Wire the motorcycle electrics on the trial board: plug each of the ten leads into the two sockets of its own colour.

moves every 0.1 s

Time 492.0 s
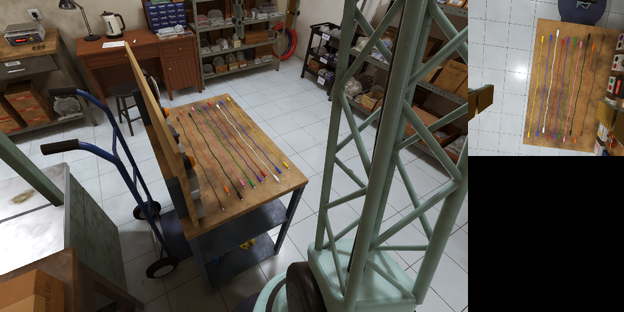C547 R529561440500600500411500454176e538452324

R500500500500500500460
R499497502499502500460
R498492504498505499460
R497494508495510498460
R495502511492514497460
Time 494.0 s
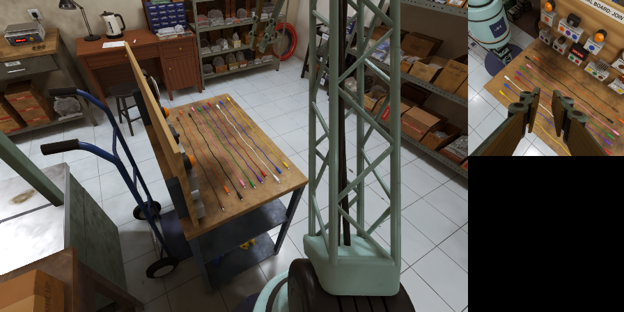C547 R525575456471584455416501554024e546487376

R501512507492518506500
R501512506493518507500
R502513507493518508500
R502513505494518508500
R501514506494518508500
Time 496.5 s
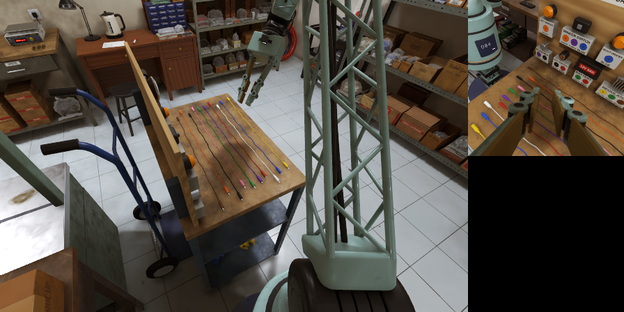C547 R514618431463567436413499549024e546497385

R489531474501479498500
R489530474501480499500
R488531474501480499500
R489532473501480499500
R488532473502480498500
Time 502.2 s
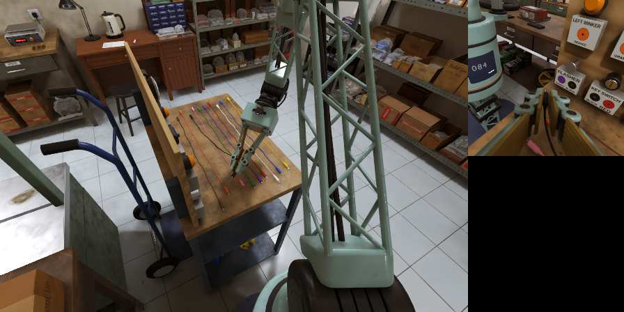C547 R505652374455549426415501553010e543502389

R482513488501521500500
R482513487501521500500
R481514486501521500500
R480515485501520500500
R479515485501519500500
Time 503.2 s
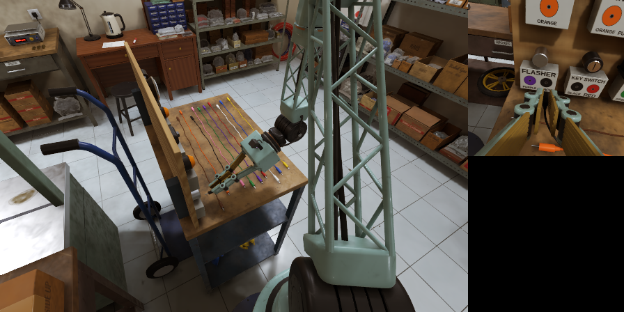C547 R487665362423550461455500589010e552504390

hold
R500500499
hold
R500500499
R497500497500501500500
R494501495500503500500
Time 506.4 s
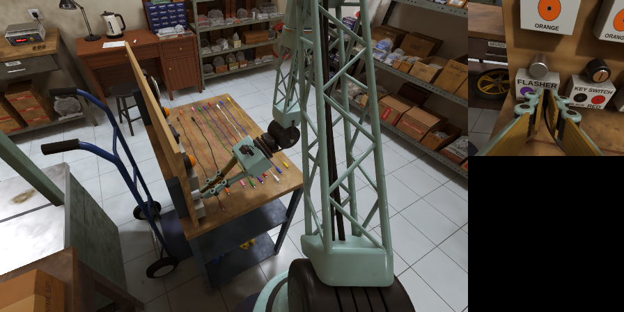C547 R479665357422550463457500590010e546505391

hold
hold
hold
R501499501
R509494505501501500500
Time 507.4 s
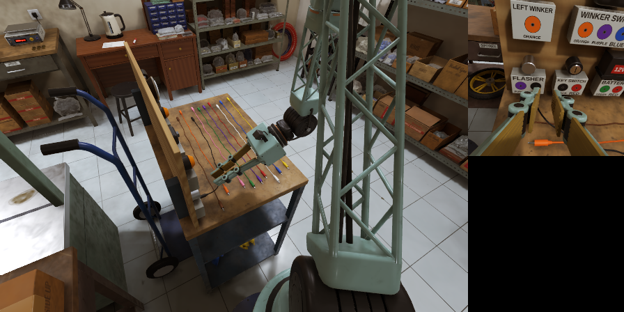C547 R490655370419553474469501595024e557493381

R496488551501517496500
R493494552501518496500
R490497553501519497500
R489499552502520496500
R489501551502520496500
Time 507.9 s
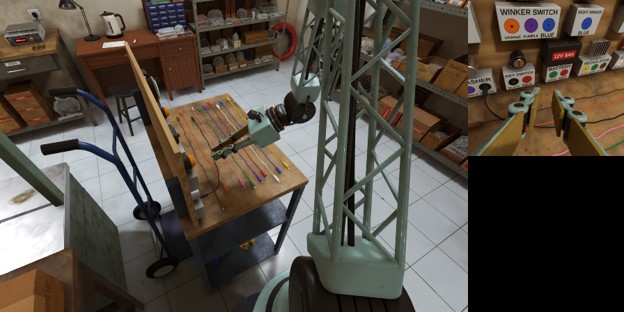C547 R487651396419559498499502600024e553486374

R489501550501520496500
R489502551501520496500
R488503551501520495500
R488504551501521495500
R488505552500521496500
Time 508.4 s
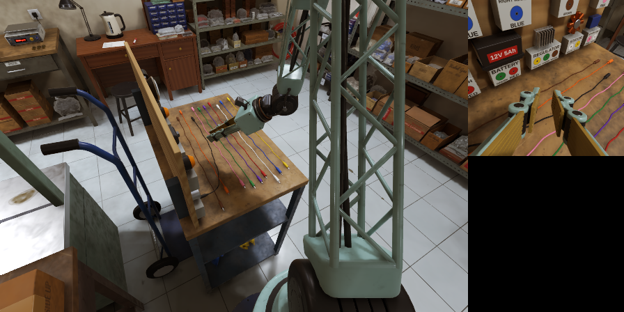C547 R482652422427565523531501595024e543484372

R488507552500520496500
R488508553500519496500
R488510552500518496500
R489511549500516496500
R490513543500513497500
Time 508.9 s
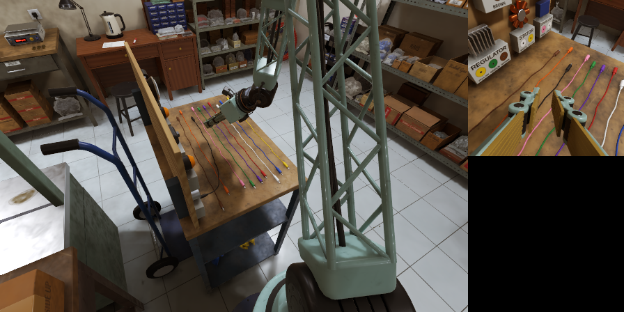C547 R477656446439569539555502583024e531487375

R492512535500510497500
R494511525501507498500
R495509516
R498506508
hold
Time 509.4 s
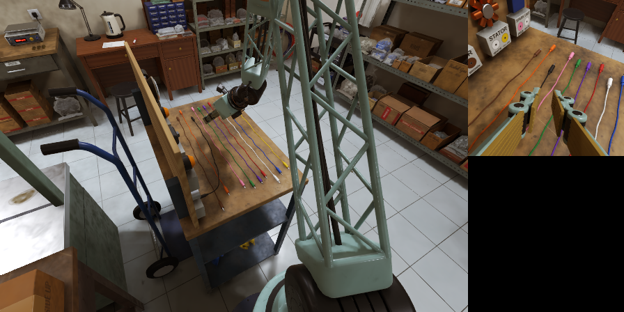C547 R474661461446571545565501576024e526492379

hold
R499500500
R498501501
R492503507502502502500
R484506513504504505500
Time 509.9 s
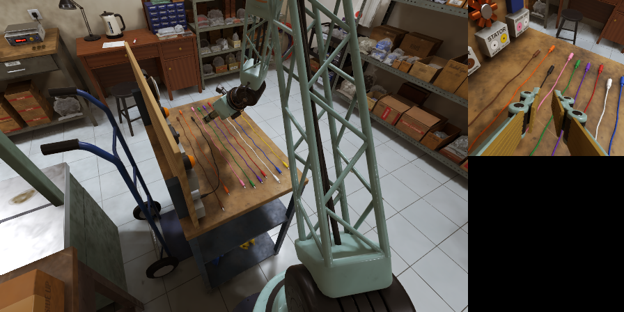C547 R473661461446571546565500576024e525493380

R478509519506506507500
R476510521508508508500
R476513522510509509500
R475515522510508508500
R475516524509507507500
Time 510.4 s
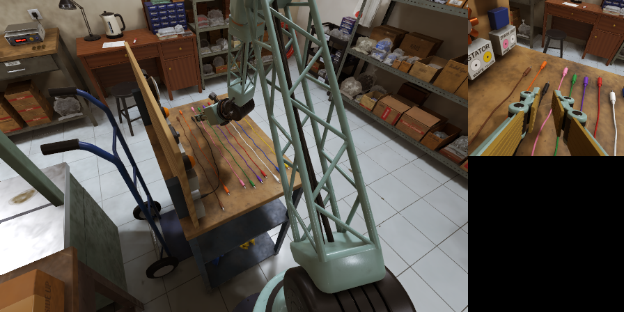C547 R460668472444556561574501567024e515507389

R474517524506505505500
R478519521
R484518516502501501500
R490514510
R495511506
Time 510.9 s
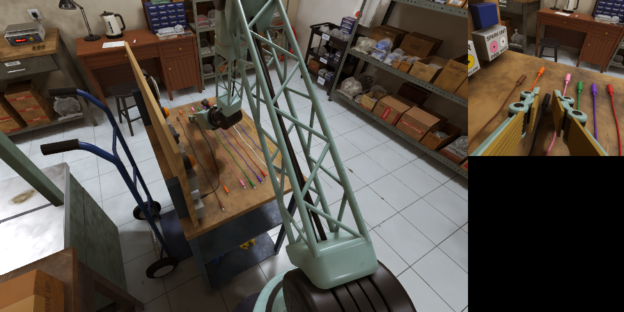C547 R450676482445550566577500564024e506520395

R498506502
hold
hold
R500502500500500500490
R500502500500500500490
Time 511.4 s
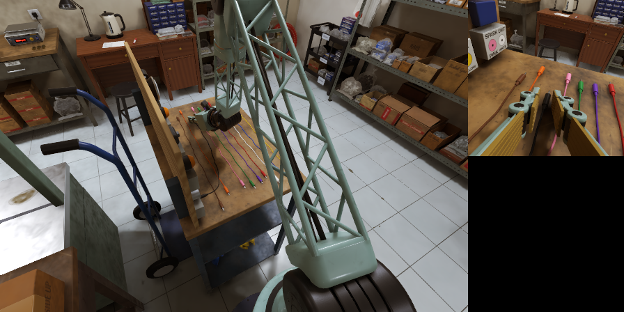C547 R450677483445549567577500564024e505522396

R500502500500500500490
hold
R499502499500500500485
R500502500500500500500
hold
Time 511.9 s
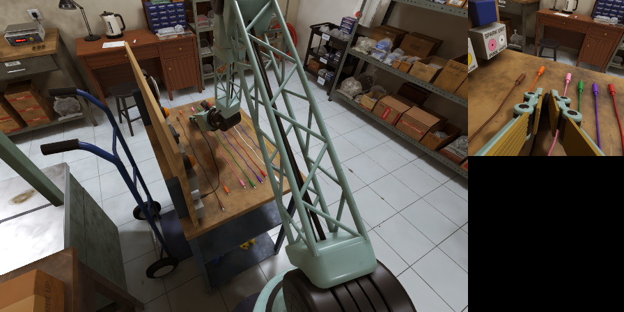C547 R450678483445550567577500564012e505522396

hold
hold
hold
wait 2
R505492493
R510481486500498500500
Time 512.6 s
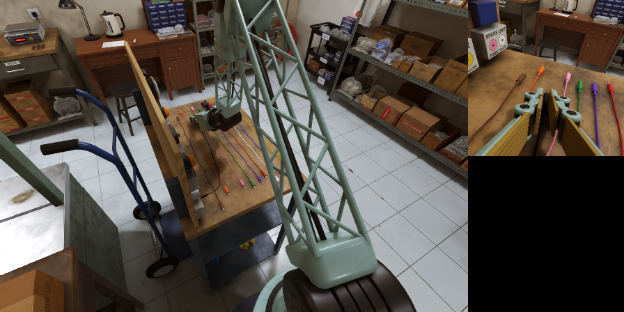C547 R451676481445550567577500563010e506521395

R515470476500494500500
R518468469499488500500
R521470461499484500500
R522475455499482501500
R521482452499480501500
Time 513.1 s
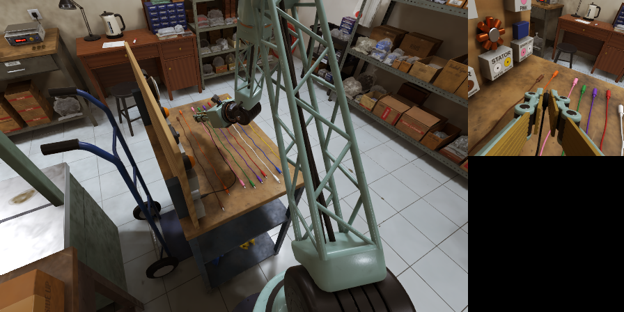C547 R460662465435550557565499576010e520505389

R521486450499479501500
R521489450498478501500
R520490450498478501500
R520492451498478501500
R519494452499478501500
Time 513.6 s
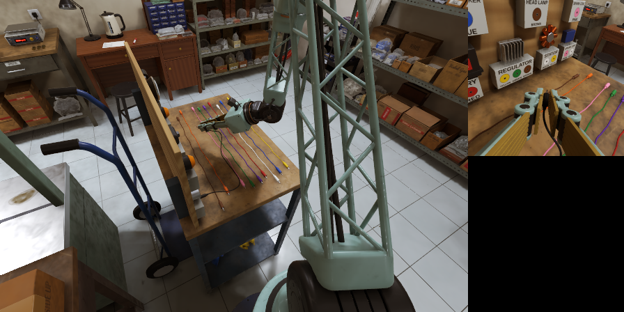C547 R471656437419550530534499594010e539498386

R520494453499478501500
R519494453499478501500
R519495453498478500500
R519497452498478500500
R519498451499478500500
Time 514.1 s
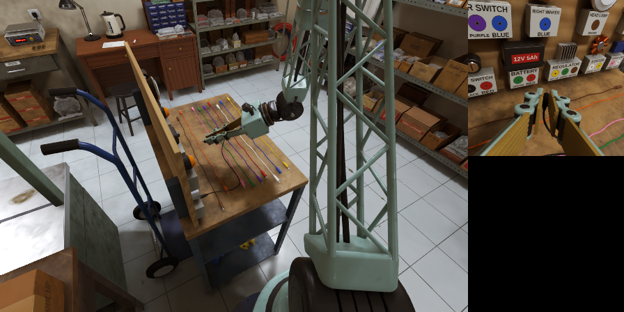C547 R481653413413550500499499600010e551497384

R519499450499478500500
R518502448498478500500
R516506447498479499500
R506513450499480499500
R493520455499482499500
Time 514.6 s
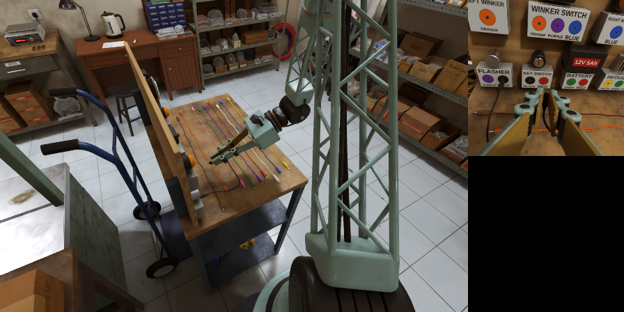C547 R487655389417550474470499595010e555498385

R482523466499485499500
R479521476499488499500
R481515486
R485511491
R493505496
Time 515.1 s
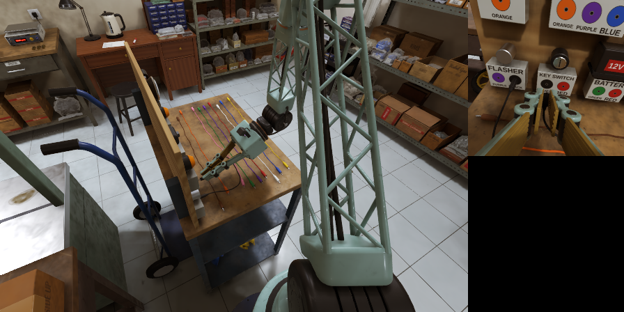C547 R478665377423550460454501589010e543506391

R498502499
hold
hold
R497500498500497500500
R494500496500494500500
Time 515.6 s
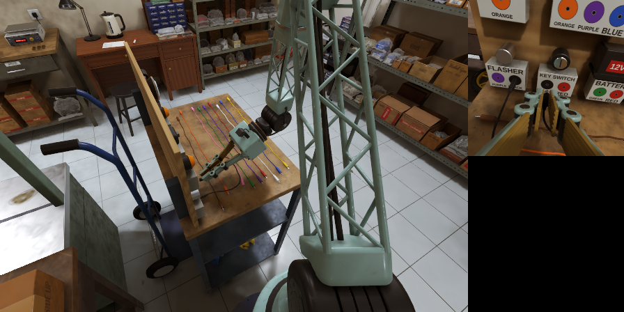C547 R477665377424550459453500588010e542506392

R491500496
R492500496
R493500496
R494500497
R496500498
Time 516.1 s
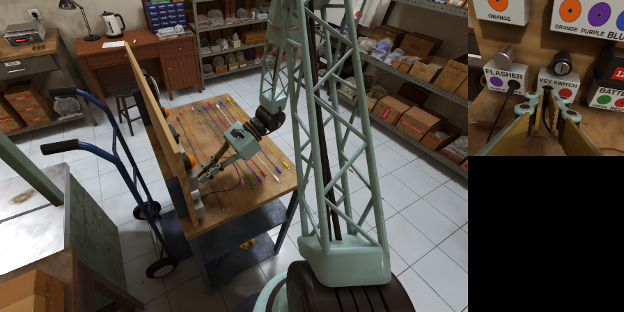C547 R473665375425550457450500587010e538506392

R496500498500500501500
R496500498
R496500498
R497500498
hold
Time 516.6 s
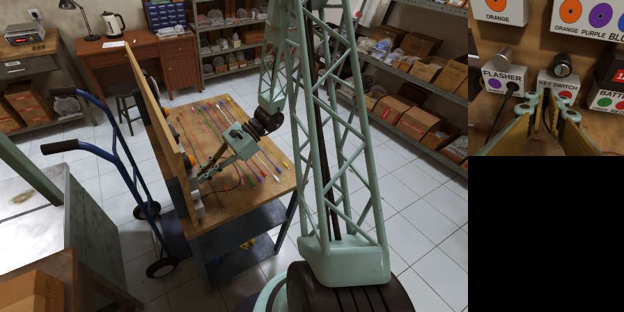C547 R472665374425550457450500587010e536506392

hold
R496500498
R493500496499500501500
R491500495
R490500495
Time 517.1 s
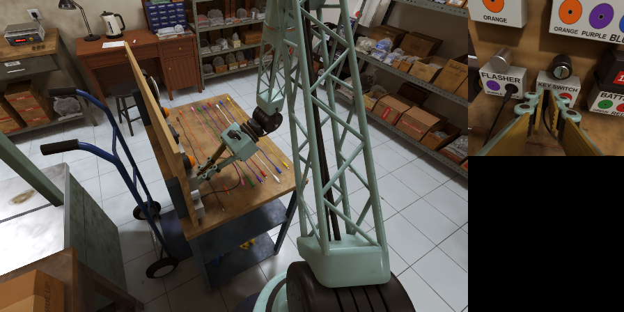C547 R470665373425550457450500587010e535506391

R492500496
R493500496
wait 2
R496500497
R498500499
R500499499499500501500
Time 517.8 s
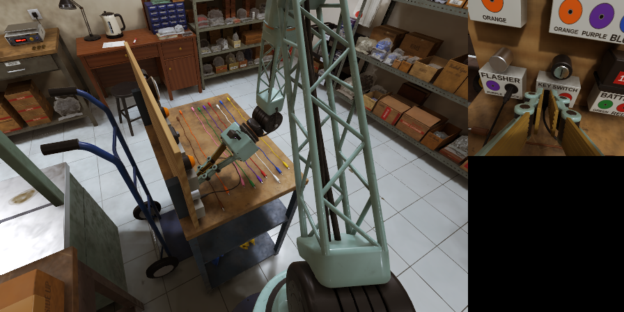C547 R470665373425551457451500587010e535506391

R501499500
hold
hold
R501499500500499500513
R501499500
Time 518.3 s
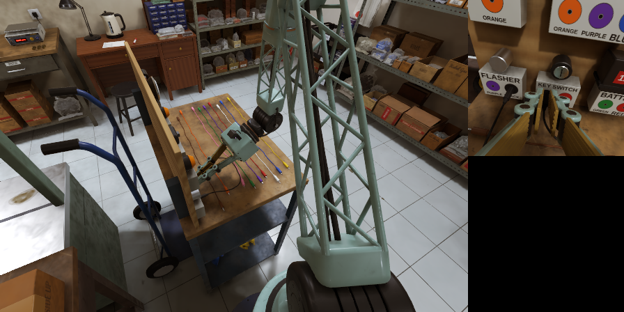C547 R470665373425550457451500587010e535506391

hold
hold
hold
hold
R505497503
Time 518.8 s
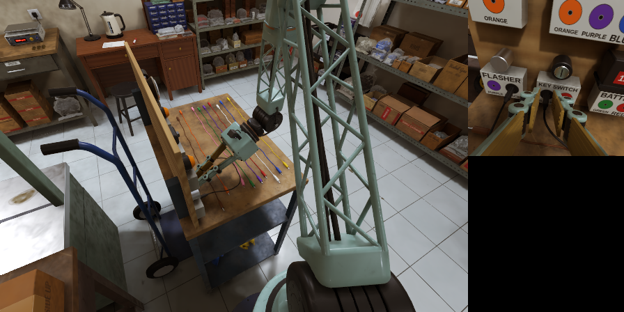C547 R471665374425550457450500587024e535506391

R514490508500501500500
R523481518501505499500
R526475528501509498500
R519475538501513498500
R506480548501516497500
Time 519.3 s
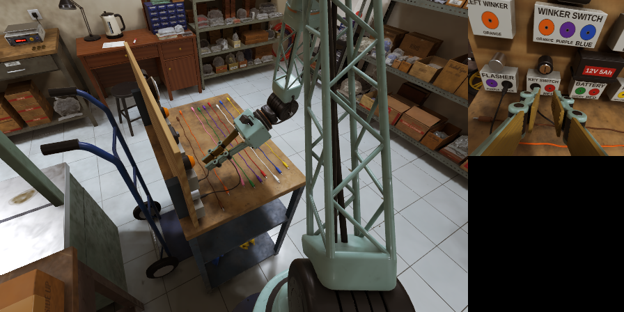C547 R481655387421553469463500593024e546497385

R493486553501518497500
R486492555501519496500
R483496555501520496500
R482499554502521496500
R482500552502521496500
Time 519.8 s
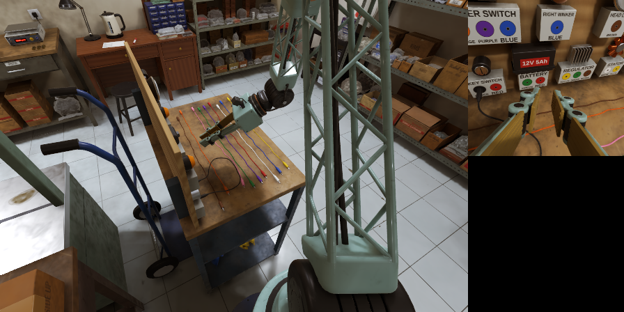C547 R474651415419559494494502600024e543491379

R482501552502521496500
R482501552501522496500
R482502552501522496500
R481503552501522496500
R481505553501522496500
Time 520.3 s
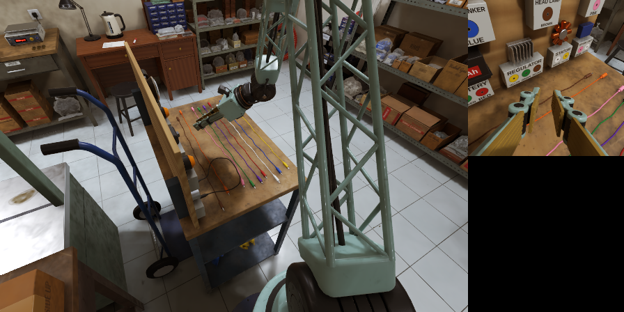C547 R466652439425564518525502597024e533489378

R480506554500521495500
R481507555500521495500
R480508555500520496500
R481510553501519497500
R483512548501516497500
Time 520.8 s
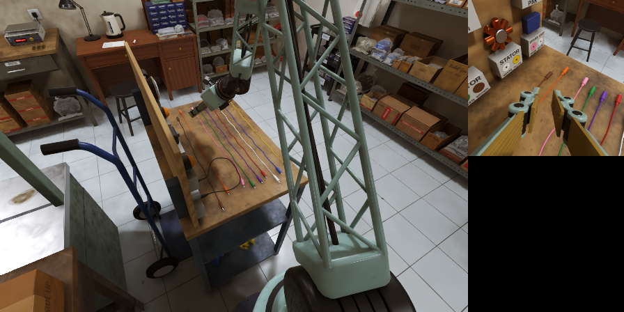C547 R456657469440570540557502582024e519494379

R484512542501513497500
R488511533501510498500
R491510523
R495507513
R497504506
